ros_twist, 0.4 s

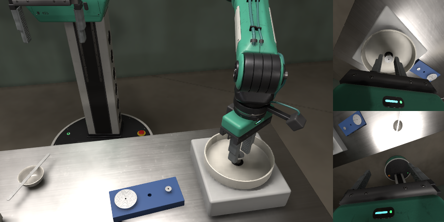R 569 106 314, 0 0 -100, 0 -100 0, 110. L 710 511 97, -1 -1 -100, 62 -78 0, 34. Camera 1177 342 589, -78 1 -62, 1 100 0

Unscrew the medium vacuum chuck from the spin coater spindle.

right_twist: {linear: {x: 0.000, y: 0.000, z: 0.000}, angular: {x: 0.00, y: 0.00, z: 0.00}}
right_gripper: {position: 0.110}
left_twist: {linear: {x: 0.001, y: 0.000, z: 0.000}, angular: {x: 0.00, y: -0.03, z: -1.32}}
left_gripper: {position: 0.034}
